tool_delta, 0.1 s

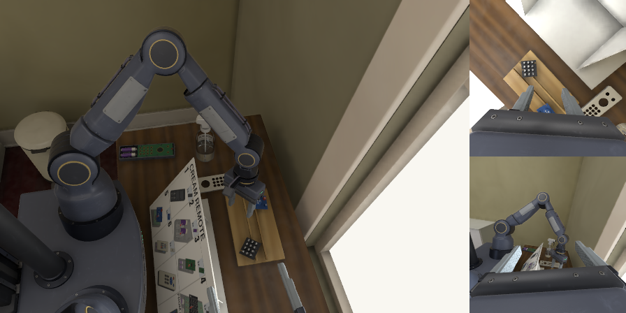R 64 583 143, -26 10 96, 93 -22 28, 110. L 87 938 448, -2 97 -25, -78 14 61, 56. Base. Camera 1069, 6 83 56, 100 -7 0

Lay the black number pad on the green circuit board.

R500500500500500500500 L514464540504498491500 B500500500
